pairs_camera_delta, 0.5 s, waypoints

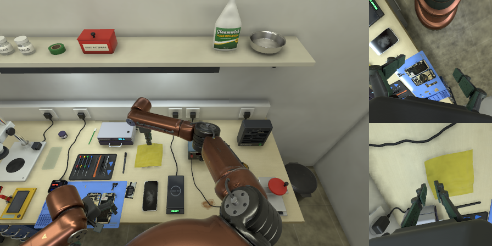R -204 97 1145, 0 65 76, 7 76 -65, 26. L -327 390 741, 0 65 76, -70 54 -46, 138. Camera 990, 0 -65 -76

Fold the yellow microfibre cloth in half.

R: position x=-4 y=+22 z=+25 rotation rx=+0.1 ry=-0.2 rz=-0.2 grip=-1 | L: position x=+0 y=+0 z=+0
